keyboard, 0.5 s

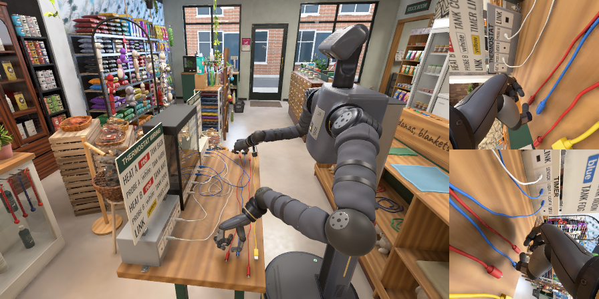R 100 621 1307, 7 79 61, -99 0 12, 7, tips 18 31 106, 18 63 108, 6 44 74, -10 40 66, -21 39 60. L 9 623 542, -14 79 -60, 97 0 -23, 8, tips 18 -31 107, 18 -63 108, 7 -44 74, -10 -40 66, -21 -39 60. Base. Camera 1526, 0 41 91, 100 0 0

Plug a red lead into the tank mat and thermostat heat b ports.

R> w1 x1
